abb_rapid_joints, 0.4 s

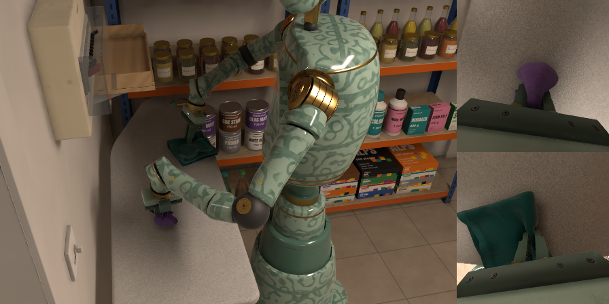R joints 44 43 -67 109 72 -87 56, 421 -170 903, 23 15 -96, 50 -86 -2, 11. L joints 35 42 -47 95 85 -90 -4, 454 228 894, 12 -25 -96, -92 -40 -1, 19. Torso joints 431. Base. Camera 203 1281 1893, 4 -81 -58, -100 -5 1
T_ROB_R: MoveAbsJ [43.7,43.5,-67.3,109.1,71.7,-87.1,55.6], vmax, fine, tool0;
T_ROB_R: g_MoveTo 10.8;
T_ROB_L: MoveAbsJ [35.0,42.1,-46.9,95.2,85.1,-90.3,-4.1], vmax, fine, tool0;
T_ROB_L: g_MoveTo 18.9;
Set_torso [430.6];
Set_base [0.0,0.0,0.0];

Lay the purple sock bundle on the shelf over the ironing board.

T_ROB_R: MoveAbsJ [44.3,43.4,-67.6,110.3,72.4,-89.0,57.3], vmax, fine, tool0;
T_ROB_R: g_MoveTo 7.8;
T_ROB_L: MoveAbsJ [35.2,42.8,-46.9,96.9,85.4,-90.8,-2.4], vmax, fine, tool0;
T_ROB_L: g_MoveTo 12.9;
Set_base [0.1,0.0,0.0];
